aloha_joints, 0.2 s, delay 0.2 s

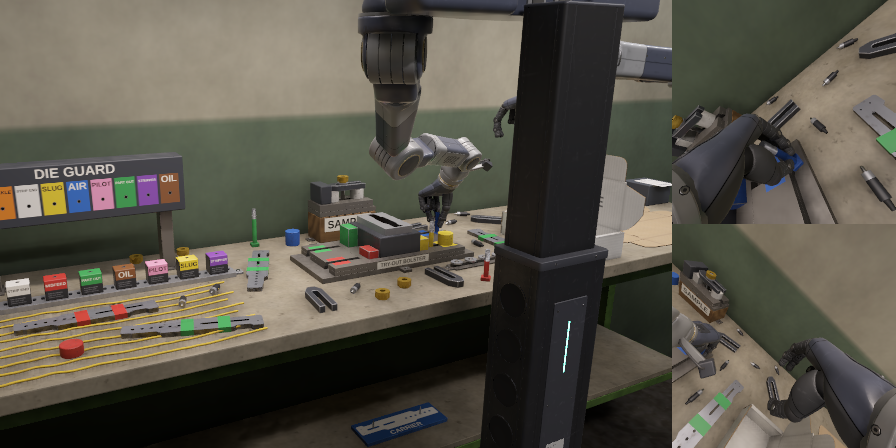R joints 104 85 -93 110 89 -44 -7, 422 -401 298, 15 3 -99, 97 20 15, 52, tips 15 13 124, 24 80 125, 7 80 125, -10 40 66, -21 39 59. L joints -40 49 -45 39 -4 -68 77, 478 -213 62, 0 0 -100, -100 1 0, 2, tips 15 -37 124, 24 -54 125, 5 -54 125, -10 -43 56, -22 -42 51. Torso joints 746. Base. Camera -849 816 518, 85 -45 -27, -47 -88 1
[-0.694, 0.852, -0.794, 0.676, -0.064, -1.179, 1.349, 0.03, 0.015, -0.037, 0.124, 0.024, -0.054, 0.125, 0.005, -0.054, 0.125, -0.010, -0.043, 0.056, -0.022, -0.042, 0.051, 1.822, 1.477, -1.620, 1.928, 1.561, -0.765, -0.131, 0.54, 0.015, 0.013, 0.124, 0.024, 0.080, 0.125, 0.007, 0.080, 0.125, -0.010, 0.040, 0.066, -0.021, 0.039, 0.059, 0.746, 0.000, 0.000, 0.000]

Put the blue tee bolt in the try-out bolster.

[-0.593, 0.785, -0.892, 0.801, -0.082, -1.076, 1.246, 0.00, 0.014, -0.045, 0.121, 0.023, -0.051, 0.125, 0.005, -0.045, 0.121, -0.011, -0.043, 0.055, -0.022, -0.041, 0.052, 1.822, 1.477, -1.620, 1.929, 1.560, -0.765, -0.130, 0.55, 0.015, 0.013, 0.124, 0.024, 0.081, 0.125, 0.007, 0.080, 0.125, -0.010, 0.040, 0.066, -0.022, 0.039, 0.059, 0.746, 0.000, 0.000, 0.000]
